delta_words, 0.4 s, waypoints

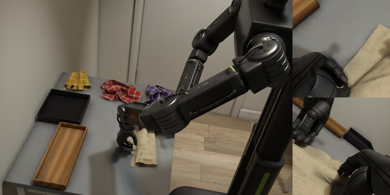R 112 1087 1125, -22 97 -10, -97 -21 13, 18, tips 14 29 101, 18 59 105, 3 61 105, -11 55 102, -24 56 92. L 61 1078 1022, 61 79 3, 79 -60 -11, 8, tips 13 -30 104, 18 -50 105, 3 -51 105, -11 -51 102, -23 -53 92. Base. Camera 1111, 7 63 77, 99 -11 0

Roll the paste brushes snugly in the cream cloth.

R up 4 away 1 tipaway 0 open 14t498486503i500505501m500504500r500509500l500510500 L left 2 down 8 near 2 tipaway 1 tipleft 8 close 1t500502500i501499500m500500501r500502500l500502500 B500500500
